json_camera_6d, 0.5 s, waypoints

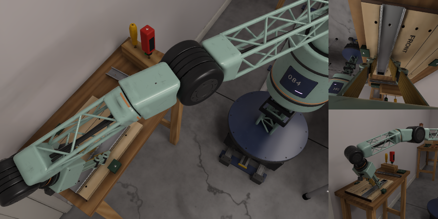R -231 148 902, 32 -3 95, -84 -46 27, 44. Base. Camera 907, 0 -50 -87
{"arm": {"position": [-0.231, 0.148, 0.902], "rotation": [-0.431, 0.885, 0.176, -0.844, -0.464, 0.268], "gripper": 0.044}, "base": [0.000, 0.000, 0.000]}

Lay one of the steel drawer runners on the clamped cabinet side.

{"arm": {"position": [-0.231, 0.148, 0.902], "rotation": [-0.431, 0.885, 0.177, -0.844, -0.464, 0.267], "gripper": 0.056}, "base": [0.000, 0.000, 0.000]}
